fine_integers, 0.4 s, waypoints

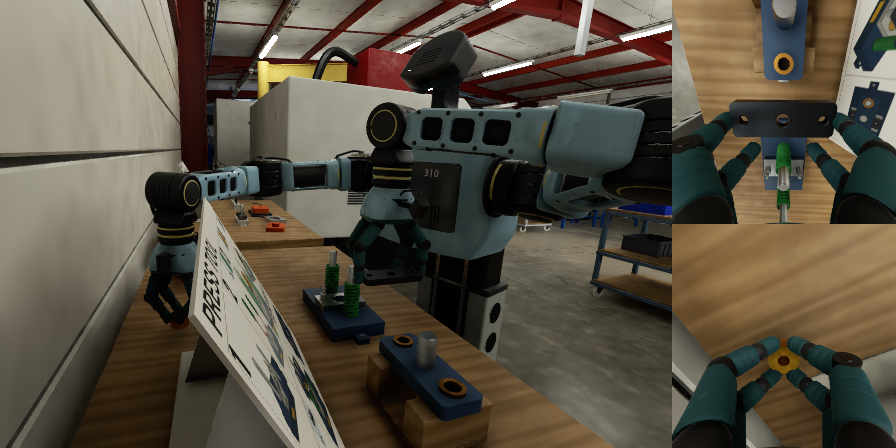R 593 -150 925, 0 0 -100, -73 69 0, 6, tips 19 -11 130, 19 11 130, -19 10 130, -19 -11 130. L 351 122 1043, 0 0 -100, 95 -32 0, 92, tips 19 53 131, 19 -55 131, -19 -33 132, -19 33 132. Base. Camera 758 480 1220, -63 -75 -19, -77 63 5
59298,-14989,92488,12452,-28842,7,585,1876,-1126,12981,1857,1078,12988,-1857,1020,12951,-1857,-1072,12967,35138,12159,104346,25476,18353,-53,9242,1858,5331,13085,1857,-5531,13066,-1857,-3345,13192,-1857,3308,13197,0,0,0

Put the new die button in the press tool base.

52110,-14692,99136,13718,-28273,-25,0,1881,-268,12626,1857,-381,12286,-1857,-387,12349,-1857,434,12266,35095,12173,104432,25487,18360,-17,7792,1858,4169,13199,1857,-3569,13186,-1857,-3297,13167,-1857,3257,13171,3,8,1
